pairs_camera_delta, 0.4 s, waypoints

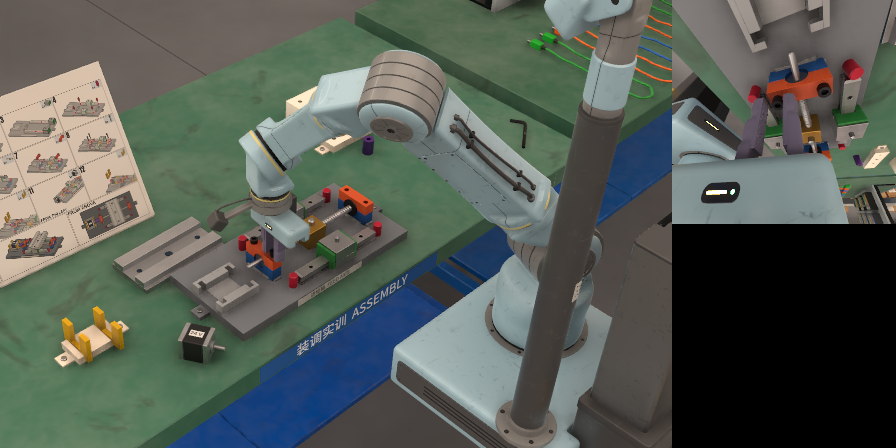R -109 37 1747, -4 78 63, -64 -50 58, 19. Base. Camera 1217, 4 -77 -63

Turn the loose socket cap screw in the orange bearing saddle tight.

position x=-3 y=+3 z=-4 rotation rx=+2.3 ry=-39.9 rz=-31.9 grip=-1 | base forward=+0 left=+0 turn_left=+0.0
